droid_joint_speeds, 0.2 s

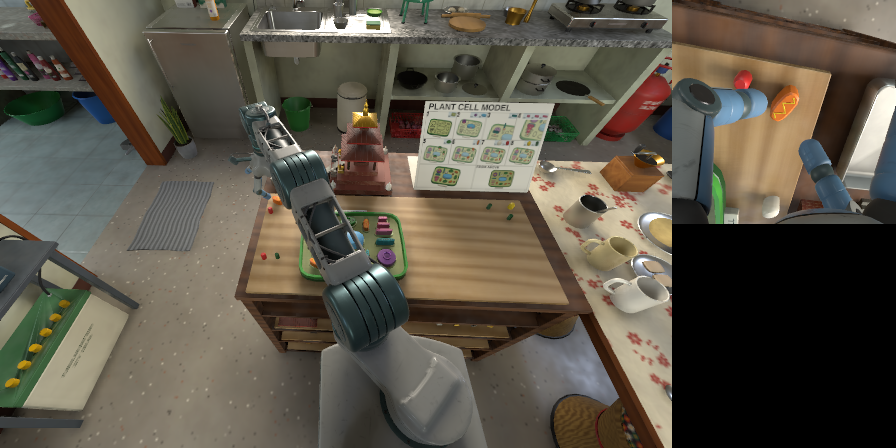R joints -44 16 65 37 0 78 65, 658 367 80, 0 0 -100, 80 -60 0, 45, tips 0 -32 158, 124 0 139, 0 32 158, -124 0 138. Torso joints 539. Base. Camera 14 163 742, 60 0 -80, 0 -100 0

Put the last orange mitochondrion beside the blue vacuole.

[-0.01, 0.01, 0.02, 0.02, 0.00, -0.04, 0.00, 0.73, 0.000, 0.015, 0.000, 0.000, 0.000, 0.000, 0.000, -0.018, 0.000, 0.000, 0.000, 0.000, 0.000, 0.000, 0.000, 0.00]
